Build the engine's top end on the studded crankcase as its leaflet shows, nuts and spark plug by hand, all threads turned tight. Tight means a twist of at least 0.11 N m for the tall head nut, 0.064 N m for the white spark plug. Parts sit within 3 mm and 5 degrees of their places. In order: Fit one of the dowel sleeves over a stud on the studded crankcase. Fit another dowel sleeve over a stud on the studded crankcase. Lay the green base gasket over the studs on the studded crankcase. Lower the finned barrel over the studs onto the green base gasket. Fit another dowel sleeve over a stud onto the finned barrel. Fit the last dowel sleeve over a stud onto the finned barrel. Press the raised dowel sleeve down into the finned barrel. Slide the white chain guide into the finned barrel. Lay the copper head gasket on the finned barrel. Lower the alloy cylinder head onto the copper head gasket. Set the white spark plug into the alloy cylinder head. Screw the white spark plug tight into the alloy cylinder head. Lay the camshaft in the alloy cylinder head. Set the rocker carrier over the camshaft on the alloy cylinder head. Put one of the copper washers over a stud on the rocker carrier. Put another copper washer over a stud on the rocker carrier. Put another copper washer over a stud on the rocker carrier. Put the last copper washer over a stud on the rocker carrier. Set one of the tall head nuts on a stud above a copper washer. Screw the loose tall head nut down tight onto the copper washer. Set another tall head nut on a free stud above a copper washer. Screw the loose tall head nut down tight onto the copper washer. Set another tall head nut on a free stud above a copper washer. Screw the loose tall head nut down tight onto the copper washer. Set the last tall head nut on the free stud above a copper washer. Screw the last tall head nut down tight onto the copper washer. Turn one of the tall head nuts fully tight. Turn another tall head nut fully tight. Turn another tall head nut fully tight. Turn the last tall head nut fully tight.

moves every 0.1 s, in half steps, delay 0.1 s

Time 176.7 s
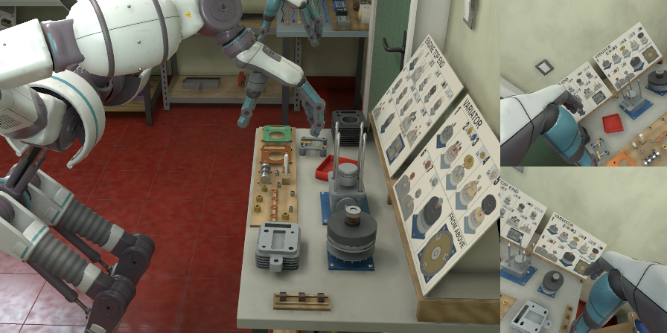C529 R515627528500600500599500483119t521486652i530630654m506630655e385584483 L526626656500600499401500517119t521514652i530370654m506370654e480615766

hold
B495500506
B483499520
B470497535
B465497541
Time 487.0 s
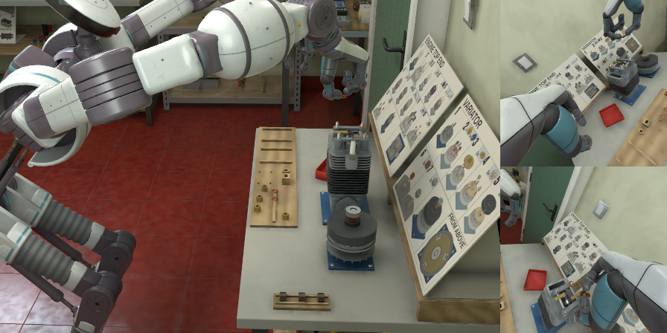C529 R556640585502600502587498550004t524540633i527573635m509555582e442596503 L533649669500600499408500539011t521464653i523420655m509446593e456623778

R542540496498518498500t500506498
R536546497498518498500i501495498e519506514
R530550496500516498500
R522552498500512498500
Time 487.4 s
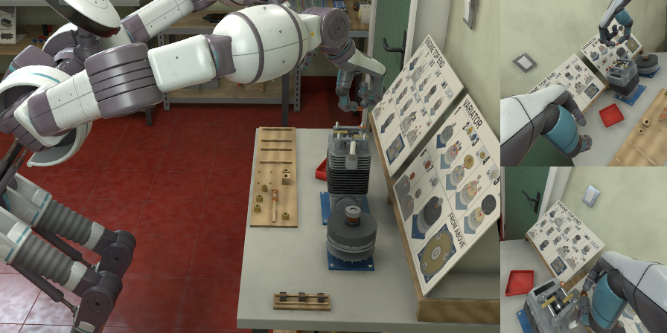C529 R566649583502600501593498536004t524541634i527573636m509556579e448597508 L533649669500600499408500539011t521464653i523420655m509446593e456623778

R514550497500508498500t501505498m500500499
R506544499500504498500t501504498i500496498
R502534500500502498500t501503499i500497499m500500501
R502520500m500499503
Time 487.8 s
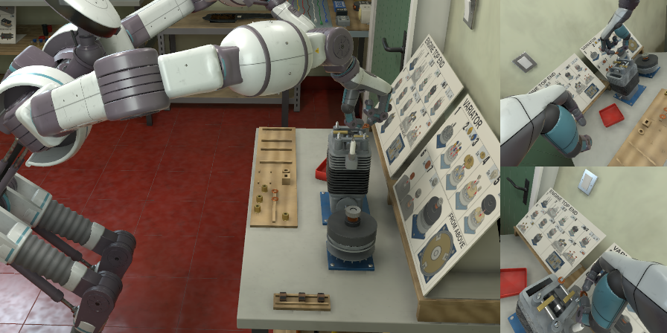C529 R569658583502600501595497531004t524541634i527573636m509556579e449598508 L533649669500600499408500539011t521464653i523420655m509446593e456623778

Rm500499504
Rm500499504
hold
hold
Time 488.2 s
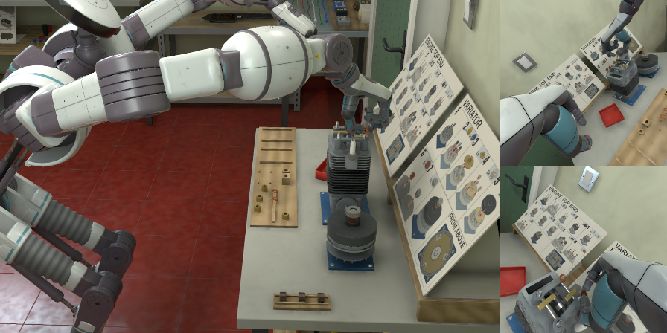C529 R570661583503600501595497531003t524540634i527573636m509555583e449599508 L533649669500600499408500539011t521464653i523420655m509446593e456623778

R500502502500502500500
R500504502
R500506502
R500508500
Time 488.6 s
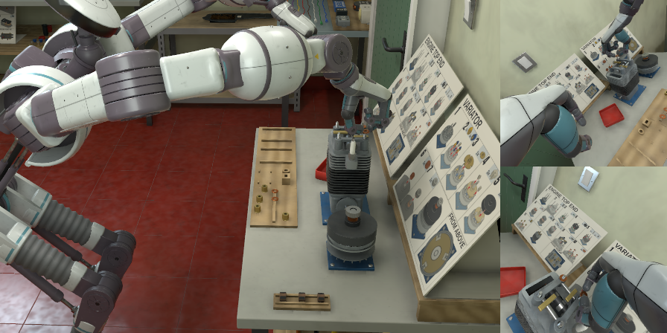C529 R570661583503600501595497530003t524541634i527573636m509555584e449599509 L533649669500600499408500539011t521464653i523420655m509446593e456623778

R500510500
R500510500
R500510500
R502510500
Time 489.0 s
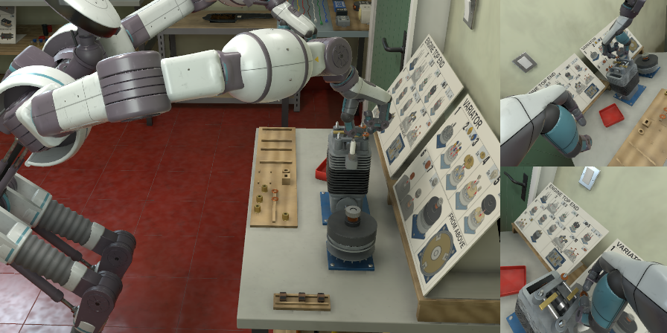C529 R570664583503600501595497530003t524541634i527573636m509555584e450599509 L533649669500600499408500539011t521464653i523420655m509446593e456623778

R502510500
R500508500
R500506500
hold
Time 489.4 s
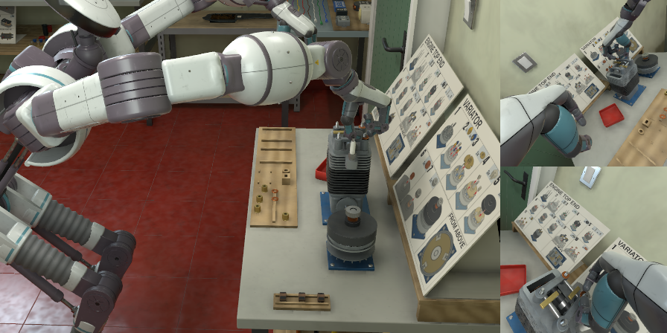C529 R570665583503600501595497530003t524540634i527573636m509555584e450600508 L533649669500600499408500539011t521464653i523420655m509446593e456623778

hold
hold
Rt500502499i500499499
Rt500499500i500499500
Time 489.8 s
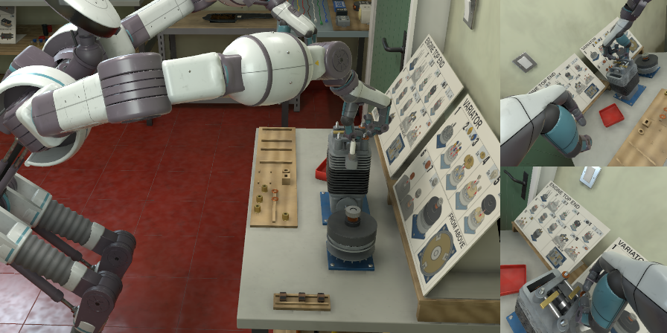C529 R570665583503600501595497530003t524540634i527573636m509555584e450600508 L533649669500600499408500539011t521464653i523420655m509446593e456623778

Ri500501500
hold
Rt500498500i500504500m500500501
Rt500496500i499506500m500500505
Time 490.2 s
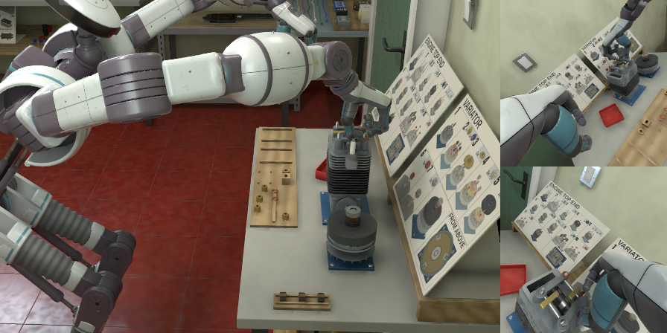C529 R570665583503600501595497530005t524539634i527574636m509554584e450600508 L533649669500600499408500539011t521464653i523420655m509446593e456623778

Rt500498499m500500506
Rm500500506
Rm500500504
Ri500500499
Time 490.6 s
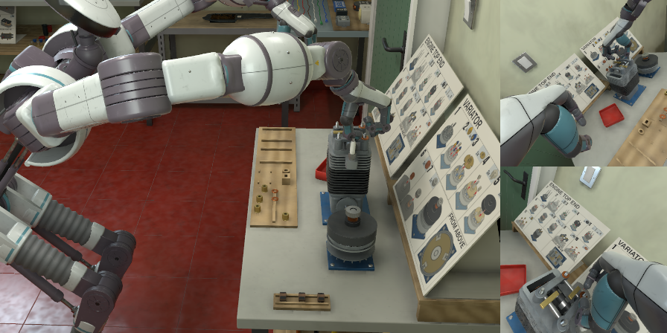C529 R570665583503600501595497530009t524537633i526579636m509554591e450600508 L533649669500600499408500539011t521464653i523420655m509446593e456623778

R500490500
R500472500t500501500m500500501
R500458500502500500500
R500452500
